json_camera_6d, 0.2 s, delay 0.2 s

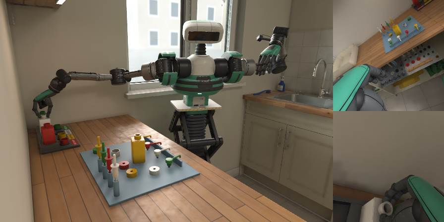R -621 21 1135, -3 97 23, -98 1 -19, 18, tips 14 29 124, 23 62 125, 6 62 125, -10 43 56, -22 42 51. L 491 -197 1131, -1 97 26, 75 -17 64, 96, tips 15 12 123, 21 -106 124, 4 -106 125, -13 -107 122, -28 -104 102. Base. Camera 438, 0 -97 -26
{"right": {"position": [-0.621, 0.021, 1.135], "rotation": [0.191, 0.234, -0.953, -0.981, 0.014, -0.194], "gripper": 0.018, "thumb": [0.014, 0.029, 0.124], "index": [0.023, 0.062, 0.125], "middle": [0.006, 0.062, 0.125], "ring": [-0.010, 0.043, 0.056], "little": [-0.022, 0.042, 0.051]}, "left": {"position": [0.491, -0.197, 1.131], "rotation": [-0.658, -0.199, 0.726, 0.753, -0.167, 0.637], "gripper": 0.096, "thumb": [0.015, 0.012, 0.123], "index": [0.021, -0.106, 0.124], "middle": [0.004, -0.106, 0.125], "ring": [-0.013, -0.107, 0.122], "little": [-0.028, -0.104, 0.102]}, "base": [0.000, 0.000, 0.000]}

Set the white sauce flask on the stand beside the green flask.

{"right": {"position": [-0.622, 0.022, 1.135], "rotation": [0.186, 0.235, -0.954, -0.982, 0.013, -0.188], "gripper": 0.023, "thumb": [0.014, 0.027, 0.124], "index": [0.024, 0.065, 0.126], "middle": [0.006, 0.064, 0.125], "ring": [-0.011, 0.043, 0.055], "little": [-0.022, 0.041, 0.051]}, "left": {"position": [0.491, -0.197, 1.131], "rotation": [-0.658, -0.199, 0.726, 0.753, -0.167, 0.637], "gripper": 0.096, "thumb": [0.015, 0.012, 0.123], "index": [0.021, -0.106, 0.124], "middle": [0.004, -0.106, 0.125], "ring": [-0.013, -0.107, 0.122], "little": [-0.028, -0.104, 0.102]}, "base": [0.000, 0.000, 0.000]}
